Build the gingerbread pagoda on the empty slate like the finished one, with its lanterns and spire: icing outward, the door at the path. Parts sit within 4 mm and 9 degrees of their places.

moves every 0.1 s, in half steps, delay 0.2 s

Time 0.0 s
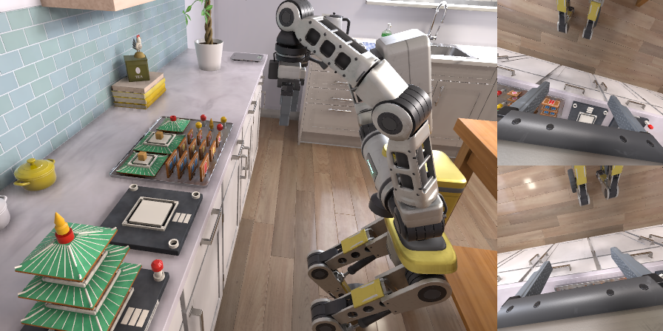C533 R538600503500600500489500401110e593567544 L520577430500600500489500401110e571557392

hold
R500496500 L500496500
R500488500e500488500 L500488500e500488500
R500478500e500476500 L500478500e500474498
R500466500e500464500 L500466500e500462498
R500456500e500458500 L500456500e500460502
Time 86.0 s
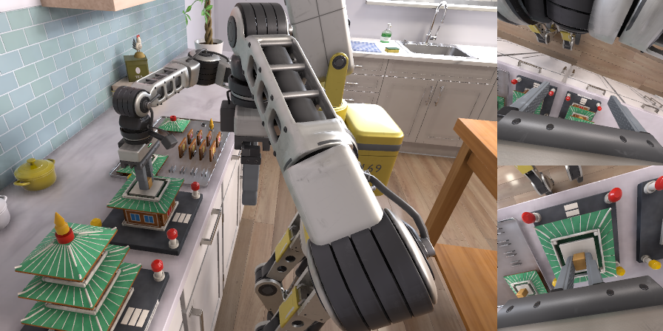C533 R436619411500600500484500401021e466564477 L498571354500600500497500400110e520550294

hold
R500502500
R500504500
R500506500
R500506500
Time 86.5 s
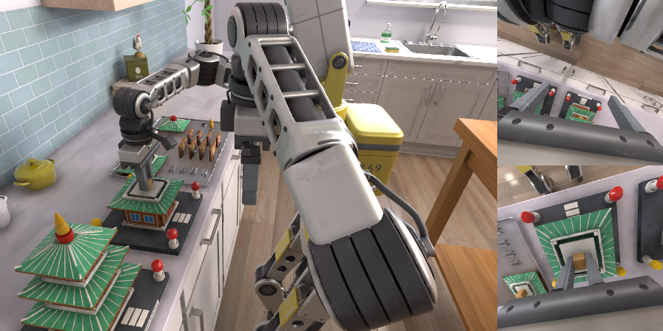C533 R436620411500600500484500401021e466564477 L498571354500600500497500400110e520550294

R500508500
R500506500
R502506500
R502506500
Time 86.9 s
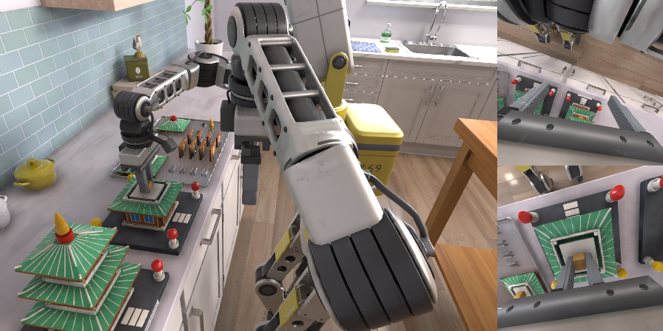C533 R436622411500600500484500401021e466565477 L498571354500600500497500400110e520550294

hold
hold
R500500500500500500509
hold
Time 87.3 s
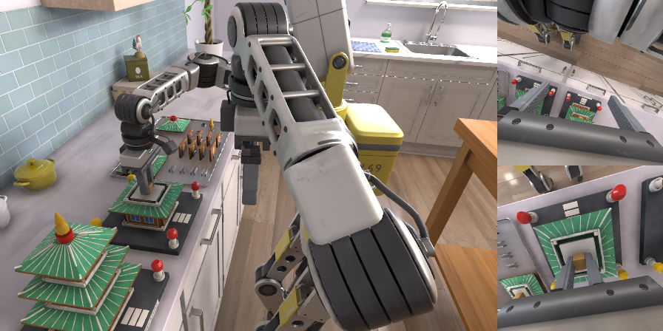C533 R436623411500600500484500401021e466566477 L498571354500600500497500400110e520550294

hold
hold
R500498500
R500486500
R501470504
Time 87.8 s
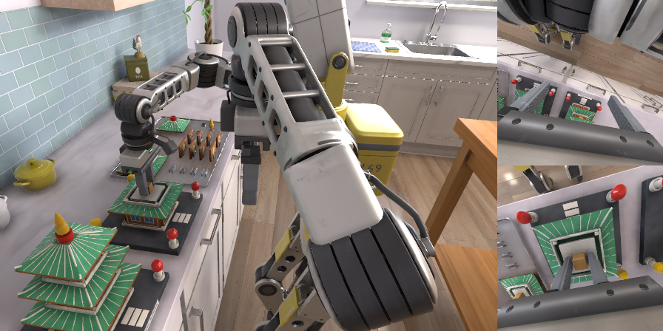C533 R436623411500600500484500401030e466566477 L498571354500600500497500400110e520550294

R511452523500506500500e508468525
R521446548500516500500e514462551
R534464580500538500500e522470586
R546490604500560500500
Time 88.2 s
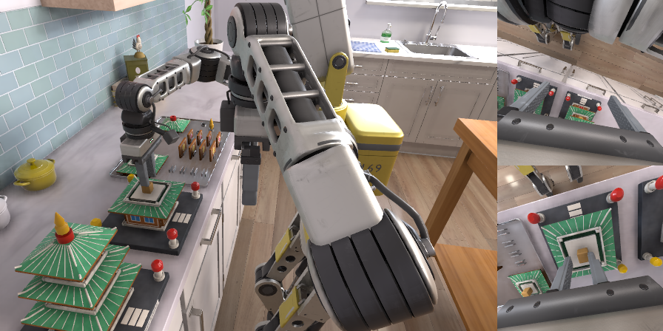C533 R439614416500600500479500402030e467560482 L498571354500600500497500400110e520550294

R551504618500572500500
R554512623500576498500
R554518623500578498500
R554524623500578500500
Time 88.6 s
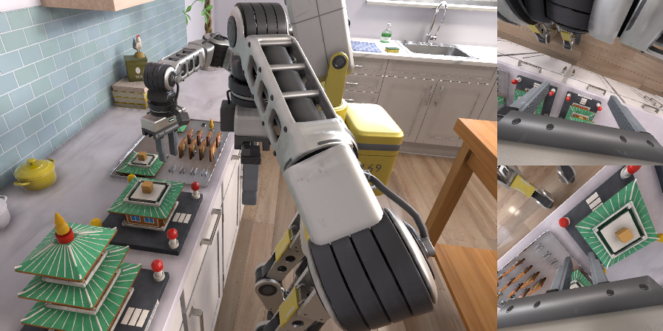C533 R449613440500600500435500424030e476558507 L498571354500600500497500400110e520550294

R552530622500578500500e587516604
R553532620500578498500e596520594
R551532618500576498500
R549532611500570498500
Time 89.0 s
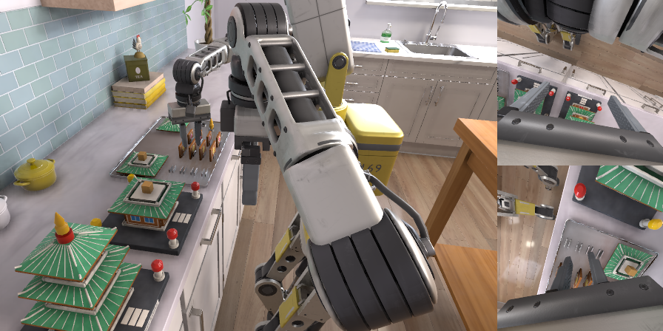C533 R460619466499600499404499473030e495562530 L498571354500600500497500400110e520550294

R542534597502554499500
R536534579502536499500
R521534548500518498500
R507532520500506500500
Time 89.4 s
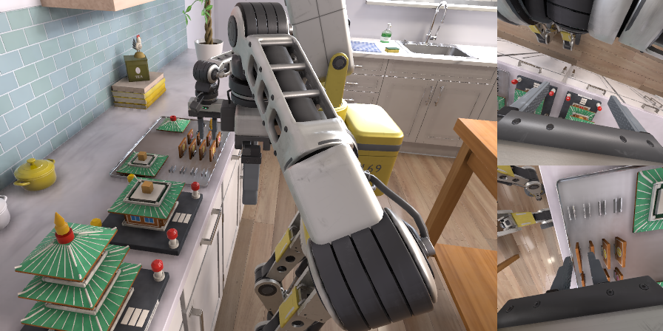C533 R470626488500600500401500514030e516570543 L498571354500600500497500400110e520550294

R501520504
hold
hold
R500506500500500500487
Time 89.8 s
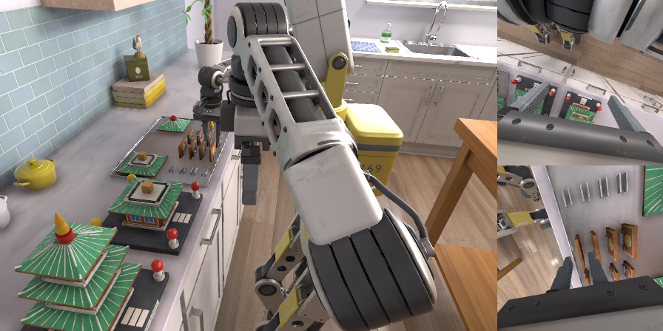C533 R471630490500600500401500516030e519572544 L498571354500600500497500400110e520550294

R500514502
R500526502
R500534500
R500530500
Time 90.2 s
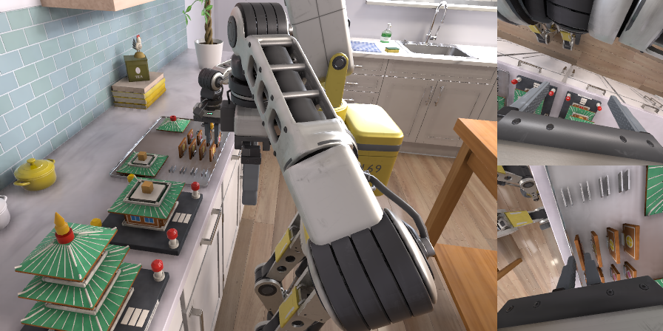C533 R471633490500600500401500516017e518573544 L498571354500600500497500400110e520550294

R500518500
R500508500
hold
hold
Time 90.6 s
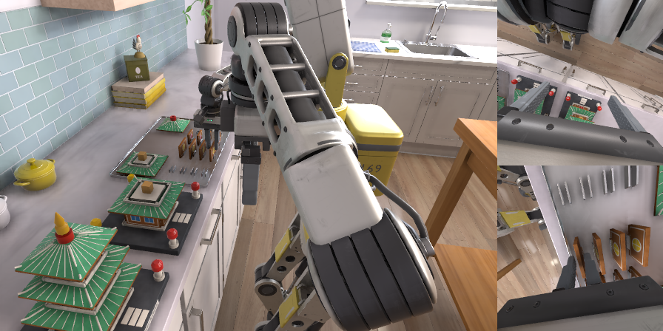C533 R471638490500600500401500516017e518574544 L498571354500600500497500400110e520550294

hold
R500500500500500500490
hold
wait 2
R500492500
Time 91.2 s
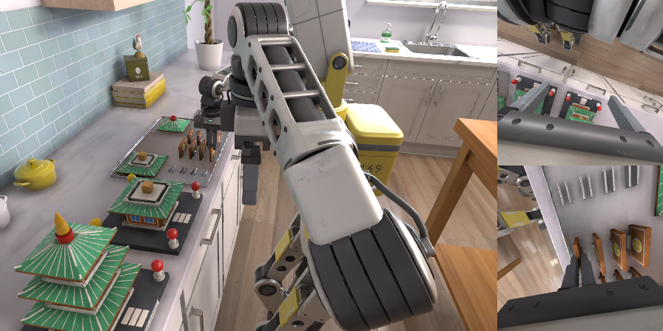C533 R471638490500600500401500516006e518574544 L498571354500600500497500400110e520550294

R500478500
R500452500e502484499
R500420498e502476499
R492408473e474464487
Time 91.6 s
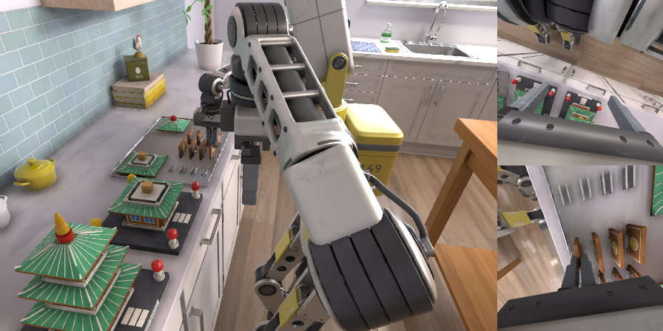C533 R471633490500600500401500516006e519573544 L498571354500600500497500400110e520550294

R480420431e432450469
R472438396
R468454381
R467462376
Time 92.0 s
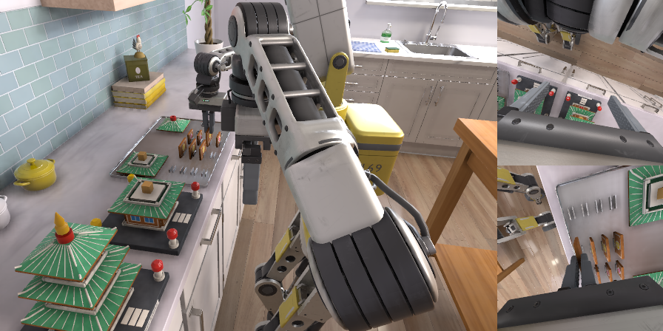C533 R467615477500600500401500516006e506563538 L498571354500600500497500400110e520550294

R467464376e408450407
R465464376e420454400
R465468376e430462392
R465474374
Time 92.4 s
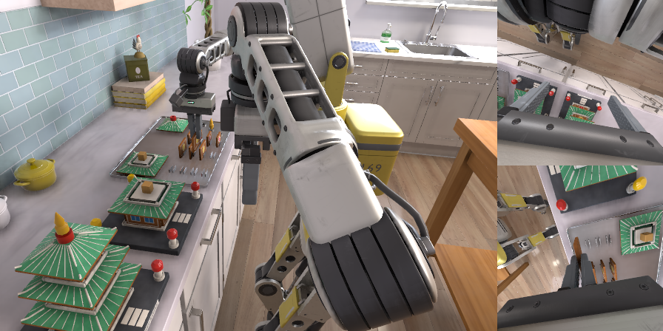C533 R460607451500600500401500516006e486552518 L498571354500600500497500400110e520550294

R464480372
R465488374
R465496376
R469516402
